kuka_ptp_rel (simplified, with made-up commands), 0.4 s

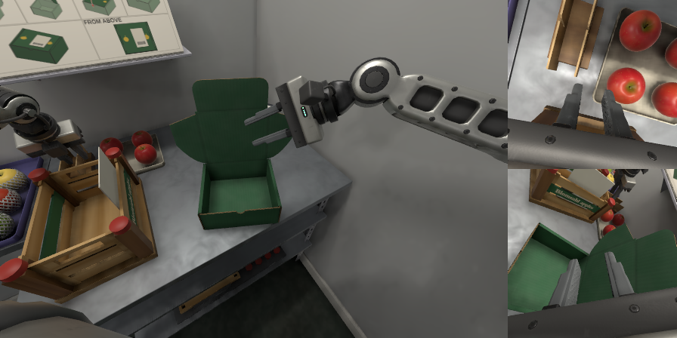R joints 83 29 -80 98 115 -44 81, 438 86 271, -4 86 -51, 44 47 76, 33. L joints 102 88 -114 85 -104 63 47, 410 614 120, 25 26 -93, 72 -70 0, 27. Torso joints 473. Base. Head 13 46. Camera 119 18 497, 68 15 -72, 22 -98 0

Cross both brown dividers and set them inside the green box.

R: PTP_REL {A1 -5.15, A2 -2.66, A3 4.15, A4 -0.95, A5 4.60, A6 4.64, A7 0.33}
L: PTP_REL {A1 -2.07, A2 -1.34, A3 0.35, A4 -8.51, A5 3.21, A6 -5.84, A7 -9.32}
